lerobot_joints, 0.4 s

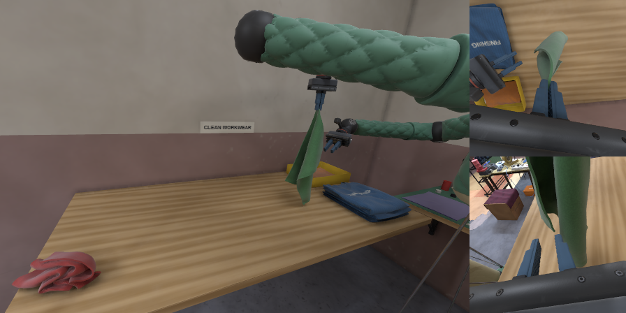R joints 67 38 -81 111 117 -47 -56, 638 83 306, -27 82 -50, 95 31 0, 24. L joints 105 51 -92 120 102 -93 -131, 649 190 501, 0 0 -100, 34 94 0, 3. Torso joints 834. Base. Camera -83 925 531, 87 -40 -28, -40 -91 7
{"right_j1.pos": 67.5, "right_j2.pos": 38.4, "right_j3.pos": -81.1, "right_j4.pos": 110.7, "right_j5.pos": 117.4, "right_j6.pos": -47.0, "right_j7.pos": -56.3, "right_grip.pos": 22, "left_j1.pos": 105.0, "left_j2.pos": 51.4, "left_j3.pos": -92.1, "left_j4.pos": 120.4, "left_j5.pos": 102.5, "left_j6.pos": -93.2, "left_j7.pos": -130.8, "left_grip.pos": 2, "t1.pos": 833.9, "forward.pos": 0.0, "left.pos": 0.0, "turn_left.pos": 0.0}

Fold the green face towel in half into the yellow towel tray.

{"right_j1.pos": 67.5, "right_j2.pos": 38.4, "right_j3.pos": -81.1, "right_j4.pos": 110.7, "right_j5.pos": 117.4, "right_j6.pos": -47.1, "right_j7.pos": -56.4, "right_grip.pos": 22, "left_j1.pos": 105.0, "left_j2.pos": 51.4, "left_j3.pos": -92.1, "left_j4.pos": 120.4, "left_j5.pos": 102.5, "left_j6.pos": -93.2, "left_j7.pos": -130.9, "left_grip.pos": 2, "t1.pos": 834.1, "forward.pos": 0.0, "left.pos": 0.1, "turn_left.pos": 0.0}
